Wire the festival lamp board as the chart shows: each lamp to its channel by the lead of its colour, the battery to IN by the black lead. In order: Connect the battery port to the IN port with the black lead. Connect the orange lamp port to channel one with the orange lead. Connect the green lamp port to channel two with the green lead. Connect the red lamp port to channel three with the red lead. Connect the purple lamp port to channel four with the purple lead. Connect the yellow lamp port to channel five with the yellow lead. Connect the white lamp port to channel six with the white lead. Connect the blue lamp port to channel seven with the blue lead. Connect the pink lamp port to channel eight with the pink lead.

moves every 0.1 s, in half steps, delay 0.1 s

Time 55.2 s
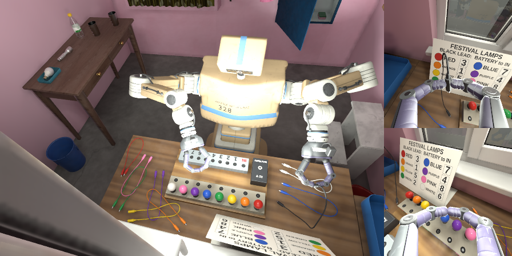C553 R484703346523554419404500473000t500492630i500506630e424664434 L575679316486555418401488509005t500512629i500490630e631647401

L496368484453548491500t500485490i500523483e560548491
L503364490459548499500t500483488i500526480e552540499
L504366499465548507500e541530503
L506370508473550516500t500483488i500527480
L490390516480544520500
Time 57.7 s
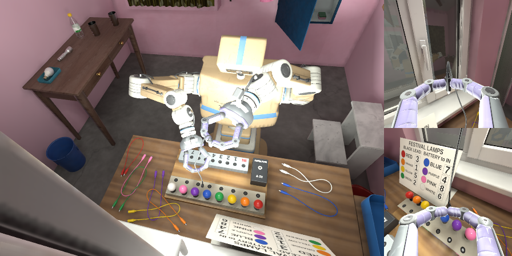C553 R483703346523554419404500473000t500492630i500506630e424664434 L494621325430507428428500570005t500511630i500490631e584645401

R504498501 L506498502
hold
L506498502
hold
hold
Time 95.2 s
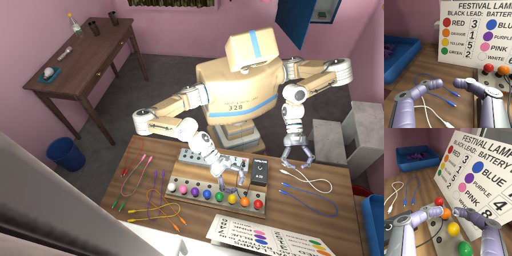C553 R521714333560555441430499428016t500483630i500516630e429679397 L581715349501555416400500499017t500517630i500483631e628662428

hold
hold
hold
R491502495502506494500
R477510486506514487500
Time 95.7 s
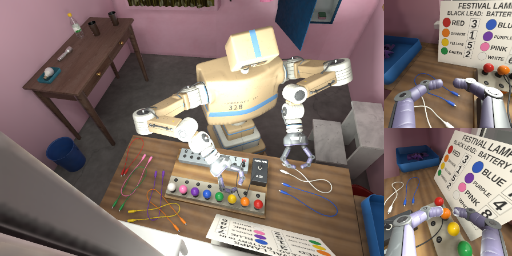C553 R520714332560555441430499428016t500483630i500516630e429679397 L581715349501555416400500499017t500517630i500483631e628662428

R456520470511526474500
R441526459516536465500
R428526454522546458500
R423524455528552456500
R428516460532552457500
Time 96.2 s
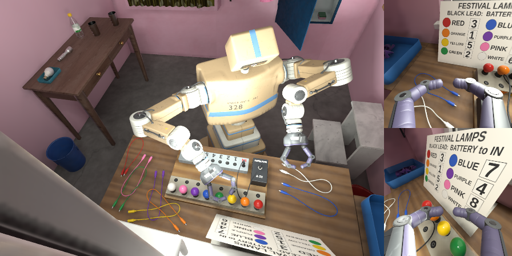C553 R506720322555548431416530454016t500483630i500516630e421690402 L581715349501555416400500499017t500517630i500483631e628662428

R432510467534552457500
R438504475535552462500
R443502481538554465500
R450500487540554467500e518474486
R451502489542556468500
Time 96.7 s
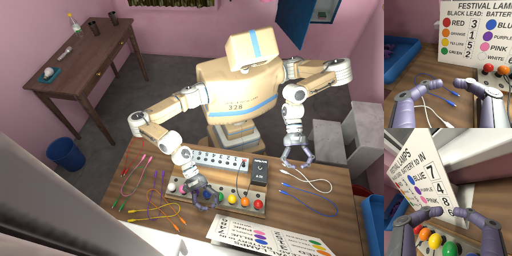C553 R490723315541553425422563502016t500483630i500516630e420690403 L581715349501555416400500499017t500517630i500483631e628662428

R455504492541558470500
R457508497541558472500
R461508500541558472500
R463510500541558472500
R467514501540558473500
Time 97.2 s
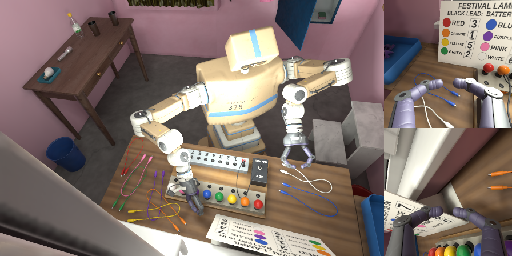C553 R478726313522570432458569558016t500483630i500516630e426684399 L581715349501555416400500499017t500517630i500483631e628662428

R468518504540560475500e549470472
R469522506540562475500e550464476
R469522506540562475500e553460479
R469524506538560475500e556464478
R469526506537562477500e561478473
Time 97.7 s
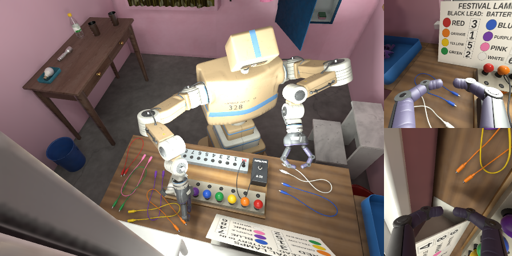C553 R469732314510587452512546588016t500483630i500516630e436677393 L581715349501555416400500499017t500517630i500483631e628662428

R469528508537564477500e567490468
R471530509537562477500e574506464
R475536508532556480500
R481538507525546484500e566532464
R486540507517532490500
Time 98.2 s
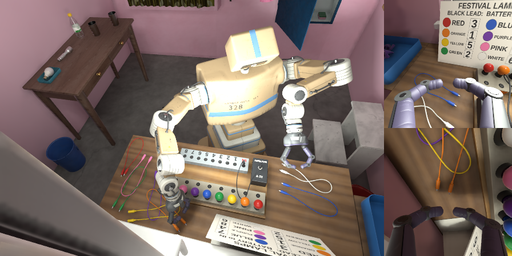C553 R461741316511597478564510576016t500483630i500516630e451675386 L581715349501555416400500499017t500517630i500483631e628662428

R490538508510520494500
R497532505
R500520506
R502508507
hold
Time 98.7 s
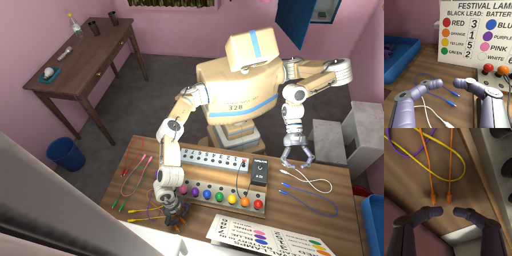C553 R459750316513598484576500565016t500483630i500516630e455681382 L581715349501555416400500499017t500517630i500483631e628662428

hold
hold
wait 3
R502498507
hold
hold
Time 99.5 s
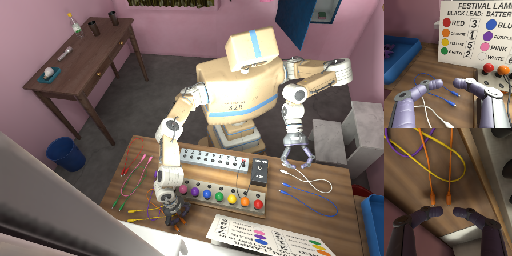C553 R459751316513598484576500565016t500483630i500516630e455681382 L581715349501555416400500499017t500517630i500483631e628662428

hold
R502514507501500498500
R504532507
R506542508
R508540508
R511530511
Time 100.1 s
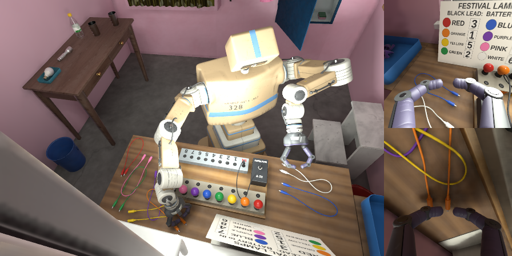C553 R459756316514598485576499565016t500483630i500516630e452684382 L581715349501555416400500499017t500517630i500483631e628662428

R511520511
R510510511
R504506509
R504502507
Rt500499500
